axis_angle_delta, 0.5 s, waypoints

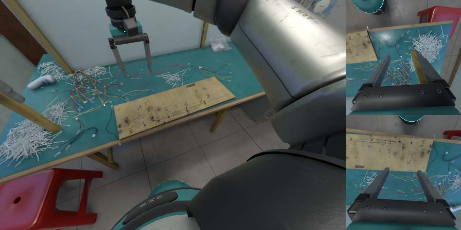R 472 -45 986, 0 0 -100, 0 100 0, 80. L 444 333 997, 0 0 -100, 0 100 0, 75. Camera 78 -27 1229, 55 -21 -81, -37 -93 0

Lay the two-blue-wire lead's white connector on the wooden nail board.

right position: 3.5 -7.3 2.9
left position: -0.8 -3.5 -6.1; rotation: -0.05 -0.14 -0.99 9.7; gripper: 2.6
